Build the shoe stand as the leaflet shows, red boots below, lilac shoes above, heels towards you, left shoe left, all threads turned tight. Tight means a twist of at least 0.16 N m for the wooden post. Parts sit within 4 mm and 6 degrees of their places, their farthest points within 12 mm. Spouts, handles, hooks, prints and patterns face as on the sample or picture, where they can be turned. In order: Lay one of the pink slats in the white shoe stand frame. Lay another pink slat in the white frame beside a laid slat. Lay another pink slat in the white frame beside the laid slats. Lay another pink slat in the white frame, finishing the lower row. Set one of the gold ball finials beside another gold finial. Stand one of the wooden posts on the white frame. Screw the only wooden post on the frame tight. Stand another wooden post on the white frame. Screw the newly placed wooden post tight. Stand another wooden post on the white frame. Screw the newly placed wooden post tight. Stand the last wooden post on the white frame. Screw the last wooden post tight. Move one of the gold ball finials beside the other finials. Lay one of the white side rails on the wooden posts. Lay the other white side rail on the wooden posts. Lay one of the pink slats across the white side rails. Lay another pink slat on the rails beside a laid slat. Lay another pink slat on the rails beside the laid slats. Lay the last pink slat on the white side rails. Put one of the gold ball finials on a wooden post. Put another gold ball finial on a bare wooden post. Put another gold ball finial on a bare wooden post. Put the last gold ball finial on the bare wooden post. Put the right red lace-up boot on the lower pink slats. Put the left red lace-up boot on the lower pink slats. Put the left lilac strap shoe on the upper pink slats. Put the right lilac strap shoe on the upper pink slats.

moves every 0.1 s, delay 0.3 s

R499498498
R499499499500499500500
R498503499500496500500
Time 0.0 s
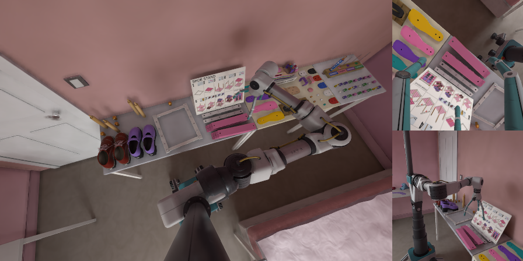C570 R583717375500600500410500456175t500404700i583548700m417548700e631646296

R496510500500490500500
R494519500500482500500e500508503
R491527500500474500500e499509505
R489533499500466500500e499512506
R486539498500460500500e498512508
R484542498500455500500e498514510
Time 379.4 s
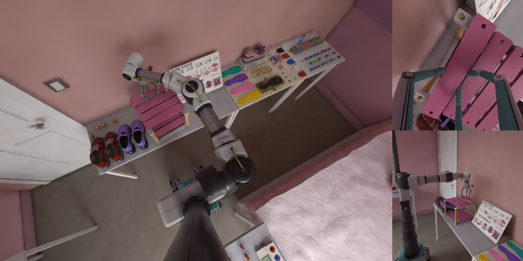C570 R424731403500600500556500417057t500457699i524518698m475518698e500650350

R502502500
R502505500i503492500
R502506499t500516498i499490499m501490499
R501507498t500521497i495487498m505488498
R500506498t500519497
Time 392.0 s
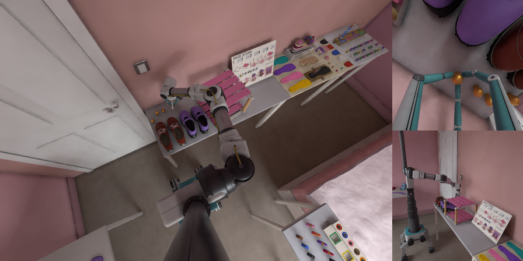C570 R455781412493600504420496441025t500481698i516509699m483511699e528670358

R540447513e540469503
R541446514t500512497i485492495e538470501
R541446514499501500500i484492494m517490494e536472499
R540445514e533476498
R540445514e532476497
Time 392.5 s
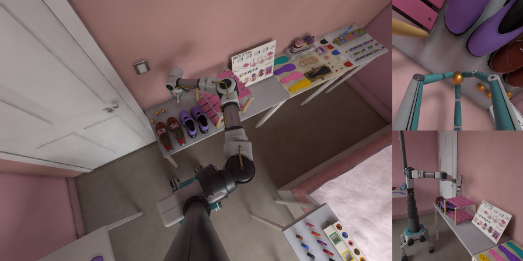C570 R469761417492600504420496440025t500482698i516509699m483511699e543658360

R540445514500500500500e530476495
R540446514
R540446514
R540446513
R539447513
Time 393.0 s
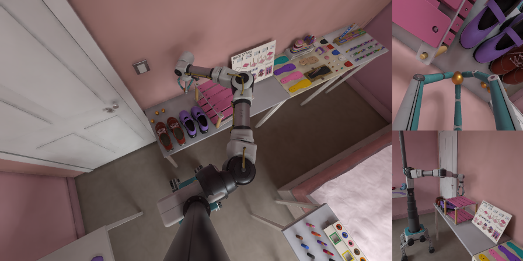C570 R485740424492600504419495441025t500482699i516509699m483511699e557648359

R535454511
R529464509e511488495
R521480506e506492497
R511495503
R505505501
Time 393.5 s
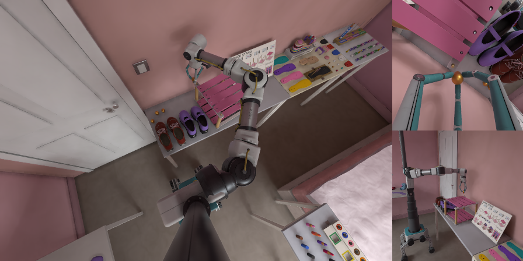C570 R500720430492600504419495441025t500482699i516509699m483511699e566641356

R501508499
R500506499
hold
R500500498
hold
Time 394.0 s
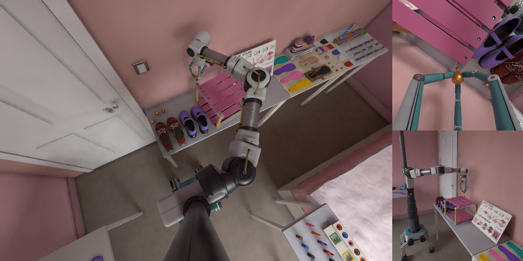C570 R503721431492600503419495441025t500482699i516509699m483511699e567640356

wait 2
R498505498
R498511498
R497515498
R498516498
R498514497
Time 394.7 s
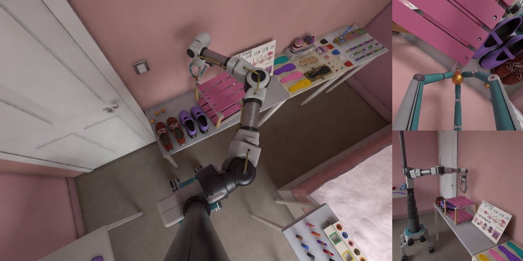C570 R503723431492600503419496441025t500482699i516509699m483511699e567641356

R499512498
R500510498
R500510498
R500510498
R499509498t501512496i484493494
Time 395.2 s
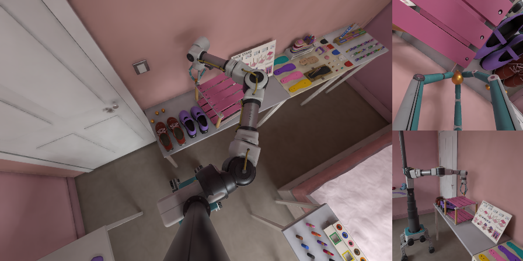C570 R503729431492600503419495441025t500482699i516509699m483511699e566644357

R499506498
hold
hold
Rt501509497i488495496m513492495
Rt500503499i496498499m504497499
